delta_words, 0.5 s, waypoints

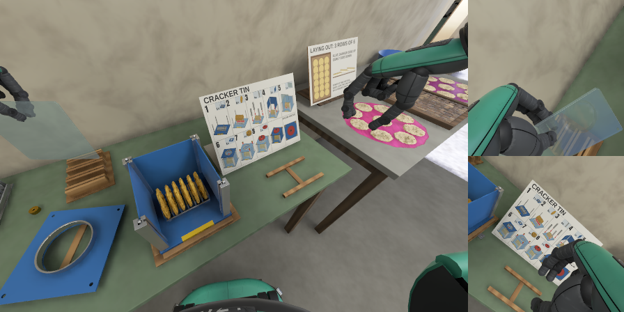R 249 184 271, -1 100 0, -58 -1 81, 31, tips 15 24 124, 23 70 125, 7 70 125, -10 40 66, -22 39 59. L -455 209 310, 0 100 2, 8 2 -100, 0, tips 15 -40 124, 24 -52 125, 7 -53 125, -10 -41 58, -21 -38 54. Base. Head -7 42. Camera 545, 1 74 67, 100 -1 0

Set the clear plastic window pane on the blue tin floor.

R right 0t500500500r500500500l500500499 L right 88 up 14 near 31 cw 39 tipright 1t503479491i497510495m499509495r500500500l501500500 B500500500 E500499
